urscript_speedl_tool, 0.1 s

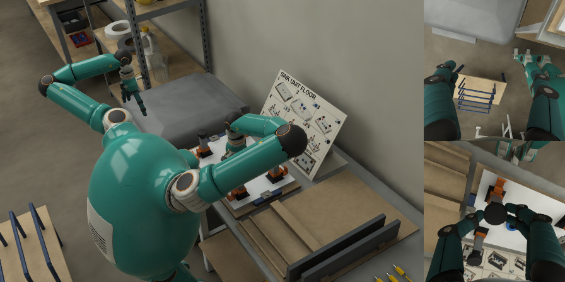R -6 1146 1190, 0 100 1, -79 0 61, 34, tips 0 -25 145, 12 26 146, -12 26 146. L -434 1083 1579, 0 100 0, 63 0 -77, 126, tips 0 75 145, 12 -74 147, -12 -74 147. Base. Camera 2158, -6 64 77, 100 9 0

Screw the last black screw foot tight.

speedl(in_tool([-0.001, 0.003, 0.002, 0.02, 0.03, 0.05]), a=5) # right
rq_move(180) # right
set_thumb([0.000, -0.013, 0.001]) # right
set_index([0.000, 0.012, 0.000]) # right
set_middle([0.000, 0.012, 0.000]) # right
speedl(in_tool([0.000, 0.000, 0.000, 0.00, 0.00, 0.00]), a=5) # left
rq_move(0) # left
set_thumb([0.000, 0.000, 0.000]) # left
set_index([0.000, 0.000, 0.000]) # left
set_middle([0.000, 0.000, 0.000]) # left
set_base([0.000, 0.000, 0.00])
